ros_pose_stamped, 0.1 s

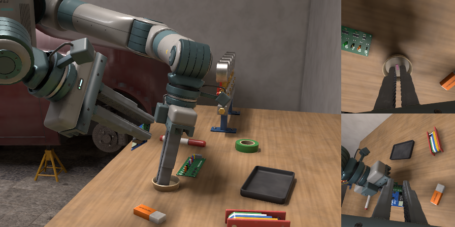R 539 -359 1010, 60 59 -54, -7 -63 -77, 19. L 557 -237 859, -19 -6 -98, 29 -96 0, 9. Camera 664 -984 1202, -12 96 -25, 99 13 1
right_pose: {position: {x: 0.5391, y: -0.3594, z: 1.0103}, orientation: {x: -0.862, y: 0.166, z: -0.271, w: 0.394}}
right_gripper: {position: 0.0187}
left_pose: {position: {x: 0.5567, y: -0.2368, z: 0.8591}, orientation: {x: 0.984, y: 0.145, z: -0.101, w: 0.017}}
left_gripper: {position: 0.0091}

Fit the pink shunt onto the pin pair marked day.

right_pose: {position: {x: 0.5390, y: -0.3594, z: 1.0104}, orientation: {x: -0.862, y: 0.166, z: -0.271, w: 0.394}}
right_gripper: {position: 0.0000}
left_pose: {position: {x: 0.5568, y: -0.2370, z: 0.8565}, orientation: {x: 0.984, y: 0.145, z: -0.101, w: 0.016}}
left_gripper: {position: 0.0095}
